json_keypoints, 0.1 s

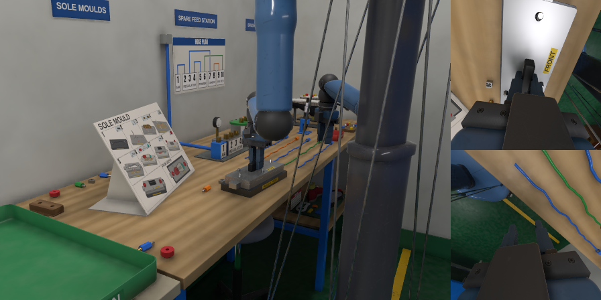R 334 -260 113, 1 -1 -100, 99 -17 1, 38. L 308 92 69, 0 0 -100, -92 -39 0, 18. Base. Camera -734 845 477, 83 -50 -27, -51 -86 1
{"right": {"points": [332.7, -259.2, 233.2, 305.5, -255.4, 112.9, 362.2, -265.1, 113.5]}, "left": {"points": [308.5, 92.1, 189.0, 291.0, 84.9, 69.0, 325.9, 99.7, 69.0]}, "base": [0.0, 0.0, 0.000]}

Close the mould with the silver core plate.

{"right": {"points": [332.9, -259.3, 233.2, 305.7, -255.6, 112.9, 362.4, -265.2, 113.5]}, "left": {"points": [308.2, 92.0, 187.9, 285.7, 82.8, 68.0, 329.8, 101.5, 67.8]}, "base": [-0.1, 0.0, 0.000]}
